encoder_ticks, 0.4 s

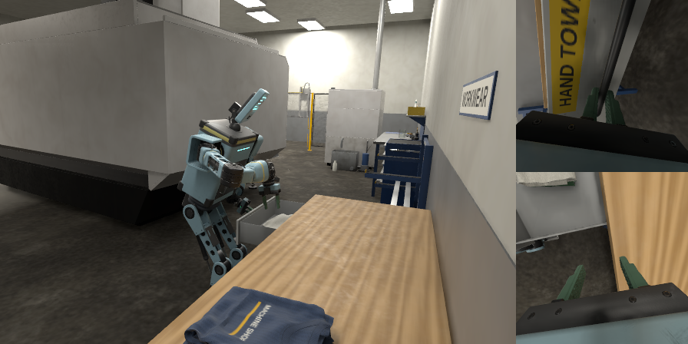R joints 101 43 -92 128 66 -87 -4, 402 -153 899, 20 0 -98, 98 0 20, 62. L joints -4 52 -76 113 -83 -78 28, 127 254 688, 88 2 -47, -47 1 -88, 14. Torso joints 440. Base. Camera 987 -1770 1449, -38 90 -20, 92 39 2
3201,2536,1002,3509,2802,1058,2008,62,2005,2642,1180,3329,1105,1166,2366,14,440,0,0,2048

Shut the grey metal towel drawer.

3203,2535,1004,3508,2804,1057,2007,62,2053,2649,1193,3351,1161,1198,2340,7,439,0,0,2048
